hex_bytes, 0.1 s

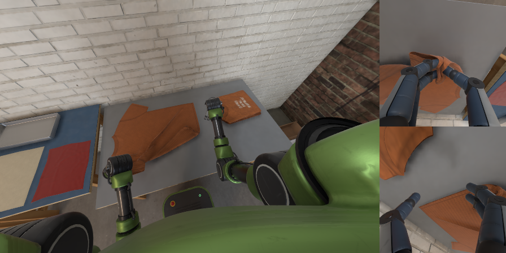R 140 748 590, -6 98 20, -27 17 -95, 90, tips 0 -54 145, 12 53 147, -12 53 147. L -356 728 153, -5 99 15, -96 0 -27, 0, tips 0 6 142, 12 -8 145, -12 -7 145. Base. Head -15 58. Camera 855, 0 85 53, 100 0 0

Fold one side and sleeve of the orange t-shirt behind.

8008008008008008004958008008008008008008008008008587F785580183D802FFF800800800800800800800800800800800800800800
